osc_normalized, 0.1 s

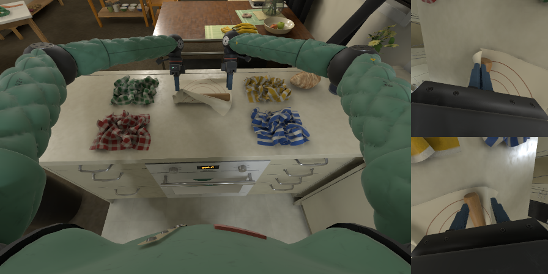R 859 -126 1003, -50 -1 -87, -87 -1 50, 50. L 857 149 990, -50 1 -87, 87 0 -50, 2. Base. Head 0 55. Camera 134 0 1581, 57 0 -82, 0 -100 0

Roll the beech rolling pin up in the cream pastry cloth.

[-0.022, -0.005, 0.014, -0.001, -0.042, 0.003, 0.04, -0.023, -0.004, 0.015, 0.001, -0.041, 0.001, 0.90, 0.000, 0.000, 0.000, 0.000, 0.000]
